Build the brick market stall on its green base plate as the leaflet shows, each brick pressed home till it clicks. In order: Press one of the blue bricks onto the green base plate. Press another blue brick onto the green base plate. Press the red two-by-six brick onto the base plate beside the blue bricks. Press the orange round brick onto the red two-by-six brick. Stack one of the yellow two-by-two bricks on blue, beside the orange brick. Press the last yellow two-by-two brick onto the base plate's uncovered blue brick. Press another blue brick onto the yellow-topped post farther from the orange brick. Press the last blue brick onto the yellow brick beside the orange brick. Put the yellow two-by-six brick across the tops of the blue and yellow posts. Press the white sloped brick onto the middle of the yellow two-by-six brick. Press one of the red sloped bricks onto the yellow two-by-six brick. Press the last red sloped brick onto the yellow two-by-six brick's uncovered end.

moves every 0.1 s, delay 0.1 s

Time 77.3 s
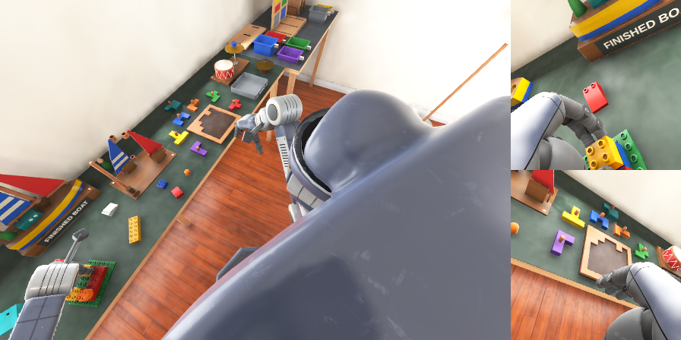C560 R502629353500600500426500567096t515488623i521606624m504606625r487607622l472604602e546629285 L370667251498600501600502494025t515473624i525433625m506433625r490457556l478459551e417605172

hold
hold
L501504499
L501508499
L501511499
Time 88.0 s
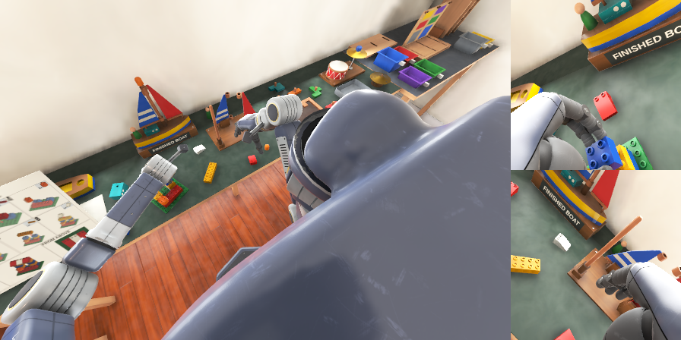C560 R502629353500600500426500567096t515488623i521606624m504606625r487607622l472604602e545629285 L420659330498600502584503446025t515472624i524433625m506432625r490457556l478458551e418600239

L500505499
L500504499
L500503499t505462483
hold
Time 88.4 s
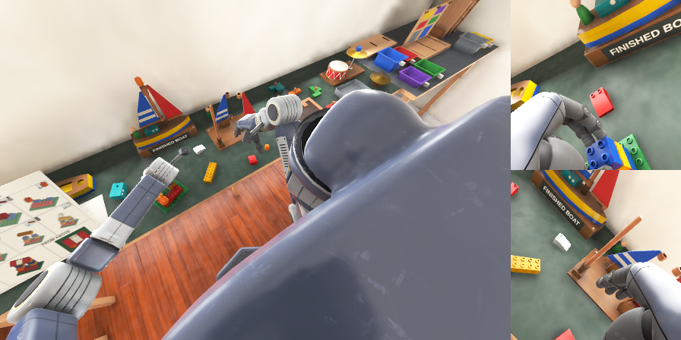C560 R502629353500600500426500567096t515488623i521606624m504606625r487607622l472604602e545629285 L420662330498600502584503446025t514472624i524433625m506432625r490457556l478458551e419601239

hold
L500505499
L500508499
L500511499
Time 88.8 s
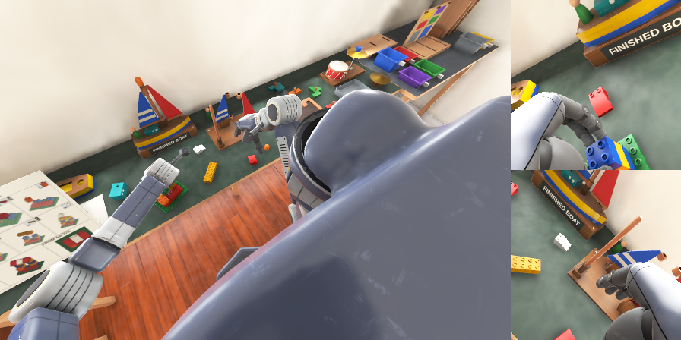C560 R501629353500600500426500567096t515488623i521606624m504606625r487607622l472604602e545629285 L420663330498600502584503446025t515473624i524433625m506432625r490457556l478458551e419601239

L500512499
L501512498
hold
hold
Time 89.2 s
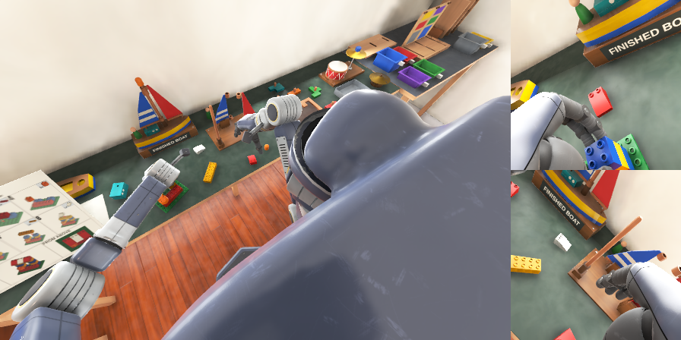C560 R501629353500600500426500567096t515488623i521606624m504606625r487607622l472604602e545629286 L419664331498600503584504446025t514473624i524433625m506433624r490457556l478458551e419601240

hold
L500505498
L500500498t504470488i498515495m500514495e498497501
L501500499t501489498i499505499m500505499
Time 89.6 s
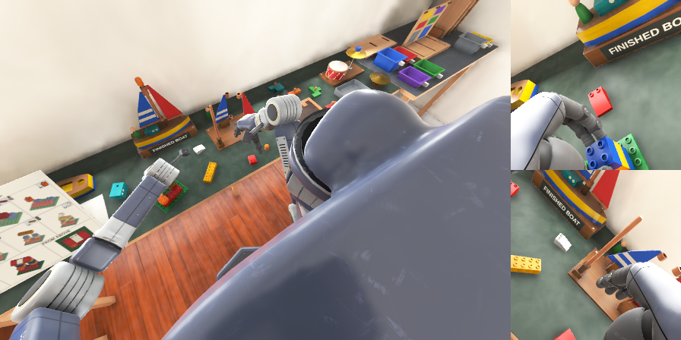C560 R501629353500600500426500567096t515488623i521606624m504606625r487607622l472604602e545629286 L419663331498600503584503446025t514473624i524433625m506432624r490457556l478458551e419601240

L501500499t500501500i500499500m500499500
Lt500502500i500498500m499498500
L501500498t500503500i500497500m500497500
Lt500504500i500496500m500497500
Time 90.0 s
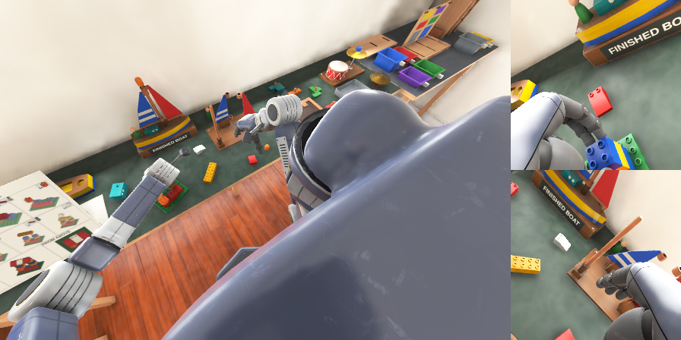C560 R502629353500600500426500567096t515488623i521606624m504606625r487607622l472604602e545629285 L420663330498600502584503446030t514475624i524431625m506430625r490457556l478458551e419600240

Lt500508500i500493500m500492500r500500503l500501504
Lt501506500i500495500m500494500r500501503l500501503
Lt501503500i500498500m500498500r500502507l501502506
Lr500501503l500501503
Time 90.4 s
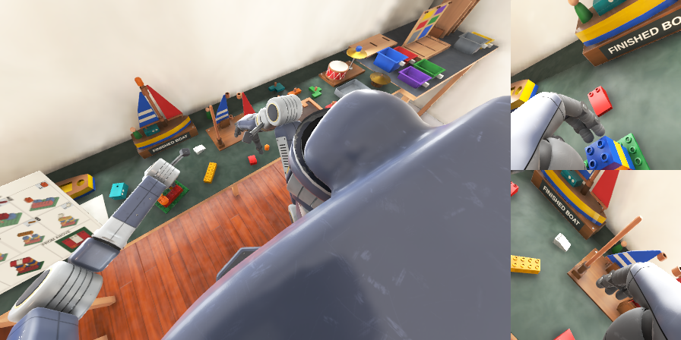C560 R502629353500600500426500567096t515488623i521606624m504606625r487607622l472604602e545629285 L420663330498600502584503446043t515482624i524424625m506423625r490458558l478459554e419601239

L500498499l500500503
L500490499r500500502l500500502
L499483497
L492484486500504500500
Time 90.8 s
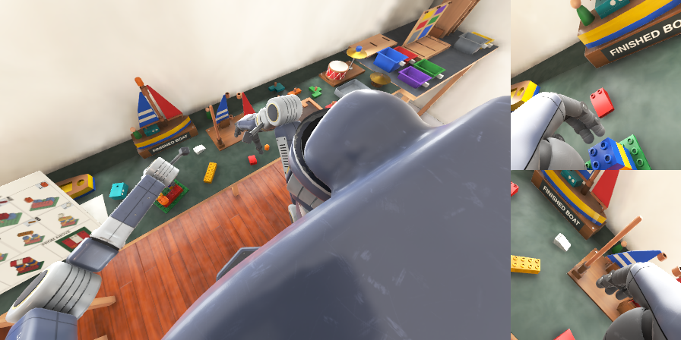C560 R502629353500600500426500567096t515488623i521606624m504606625r487607622l472604602e545629285 L420661330498600502584503446042t515482624i524425625m506425625r490459562l478460557e419600239

L484490474500509500500r500500502l500500501e479503468
L477496464500515500500r500500502e475504453
L473499459500521500500e475503442
L472501457500525500500r500500502l501500501e478498438
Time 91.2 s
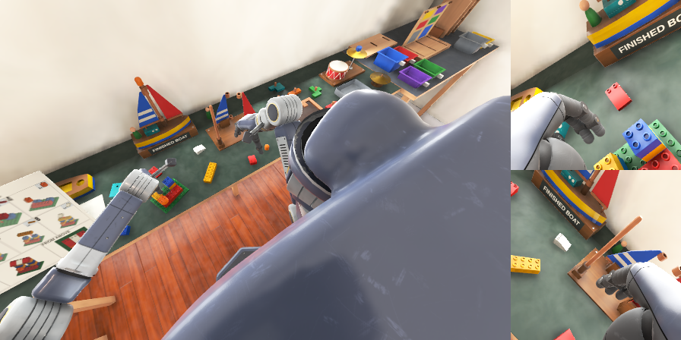C560 R501629352500600500426500567096t515488623i521606624m504606625r487607622l472604602e545629285 L414657320498600502576503435042t515482624i524425625m506425625r490459564l478460559e411601226

L471502457500526500500r500501501e481490439
L470502458500526500500e482480445
L469503459499526500500e481470453
L469503462499524500500e481463464
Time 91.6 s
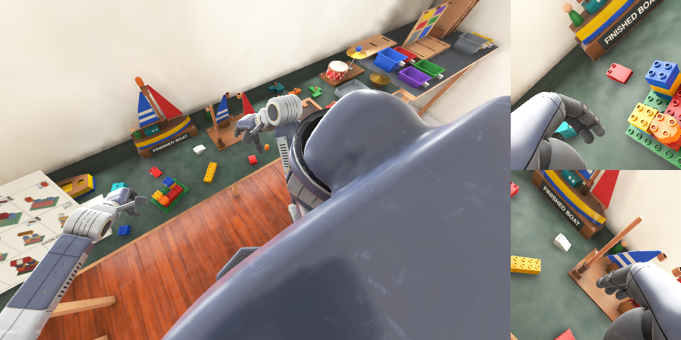C560 R502629353500600500426500567096t515488623i521606624m504606625r487607622l472604602e545629285 L400658300499600503541503409042t515482624i524425625m506425625r490460566l479460559e402597199

L469503466500520500500l500501500e484463475
L472504473500514500500e489470484
L477505480500509501500e495483491
L487509489500505500500e499496497
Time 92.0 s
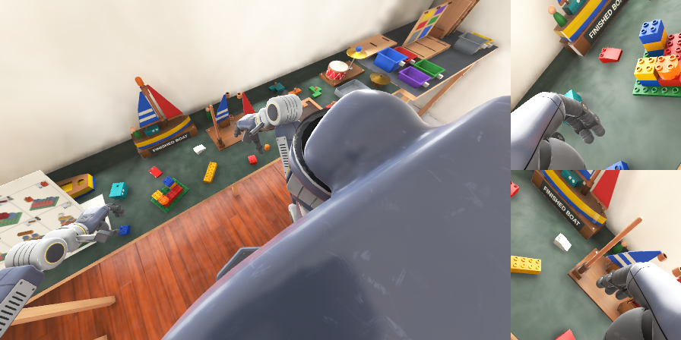C560 R502629353500600500426500567096t515488623i521606624m504606625r487607622l472604602e546629285 L387660286500600503516503401042t515482624i524425625m506425625r490460566l479461559e396582187

L497513497500502500500
L502509500
hold
hold
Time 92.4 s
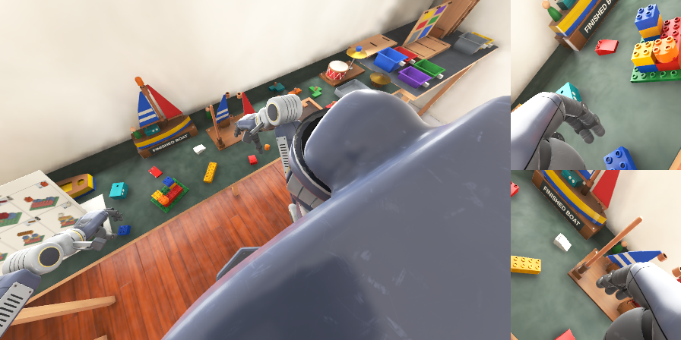C560 R502629353500600500426500567096t515488623i521606624m504606625r487607622l472604602e546629285 L385664284499600503513503401042t515482624i524425625m506425625r490460566l479461559e396582186

L501508499
L500516499
L501519499
L501518500
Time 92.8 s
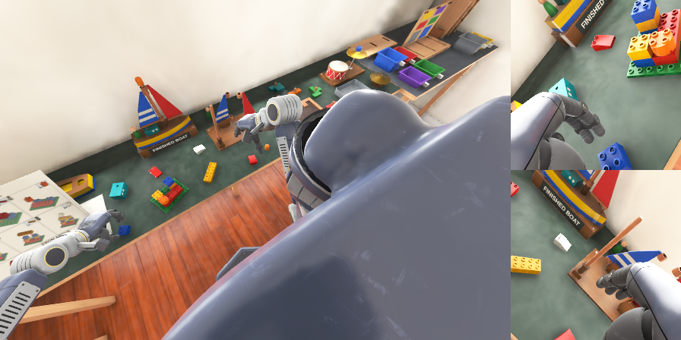C560 R502629353500600500426500567096t515488623i521606624m504606625r487607622l472604602e546629285 L385669284499600503513503401042t515482624i524425625m506425625r490460566l479461559e397585187

L500514500
L500508499t500496500i500504500m500503500
L501503499t500488500i500512500m500511500
Li500512500m500511500
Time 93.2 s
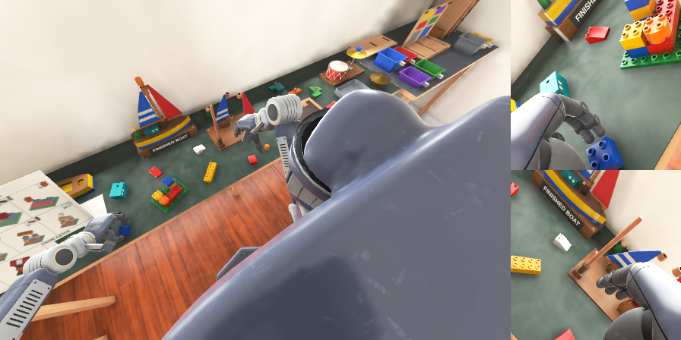C560 R502629353500600500426500567096t515488623i521606624m504606625r487607622l472604602e546629285 L385674284499600503513503401038t515480624i524427625m506426625r490460566l479461559e399589188

Lt500499500i500501500m500501500
Lt501489497i499504498m500502498r500499499l500499499
Lt503473490i498511495m500509495r500500497l500500498
Lt505461483i497520493m499518492l501500497
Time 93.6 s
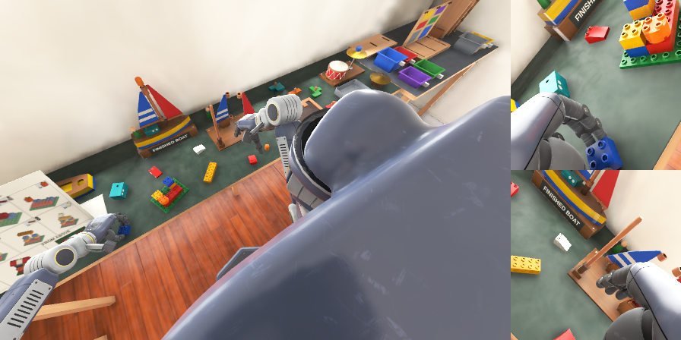C560 R502629353500600500426500567096t515488623i521606624m504606625r487607622l472604602e546629285 L385674284499600503513503401028t515474624i524432625m506431625r490460565l479461559e399589188

Lt504463484r500500497l501499497
L501497500t504463484i497522493m499519493r500500497l501499497
L501490500r500500497
L502483500r500500497l500500498e495488498
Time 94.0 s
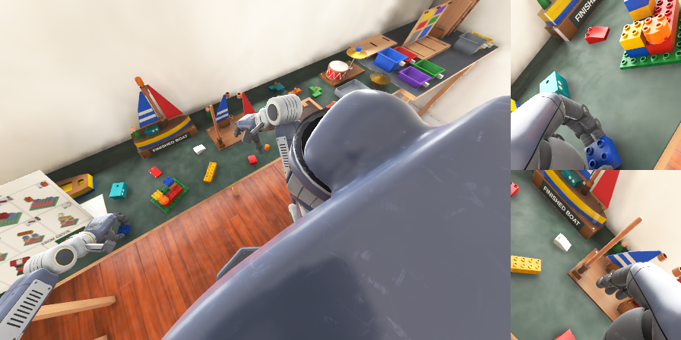C560 R502629353500600500426500567096t515488623i521606624m504606625r487607622l472604602e546629285 L385673284499600503513503401025t515473624i523432625m505432624r490460561l479460555e399589188

L513480500
L525480501t504462483r500499497l500500498
L537483503
L544486507
